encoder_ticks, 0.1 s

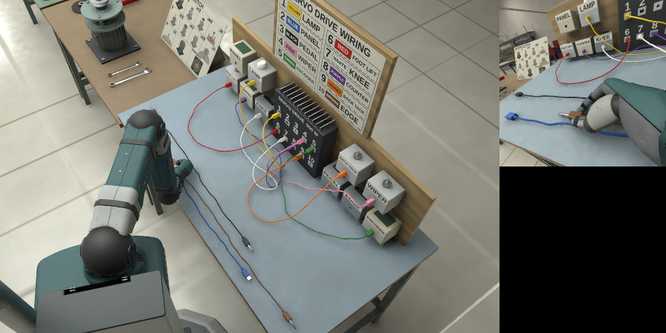R joints 20 79 104 -63 70, 608 -158 813, 75 33 -57, 37 -93 -5, 3, tips 16 33 125, 16 58 126, 7 44 69. Torso joints 766. Base. Camera -437 -212 2158, 58 -13 -80, -22 -98 0
2274,2941,3227,1330,2844,3,16,33,125,16,58,126,7,44,69,766,0,0,2048

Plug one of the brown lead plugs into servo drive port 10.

2275,2937,3230,1331,2843,0,16,52,118,19,41,119,6,44,66,766,0,0,2048
